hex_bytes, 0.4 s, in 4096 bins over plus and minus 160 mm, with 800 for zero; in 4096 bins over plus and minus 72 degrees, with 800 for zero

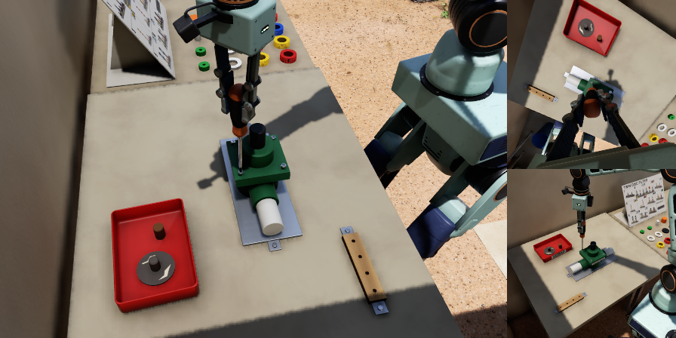R -23 450 554, 0 100 0, -82 -1 58, 29. Base. Camera 717, 0 74 67, 100 -1 0

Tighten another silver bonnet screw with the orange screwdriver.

7EA81D80880A803D53FFF800800800
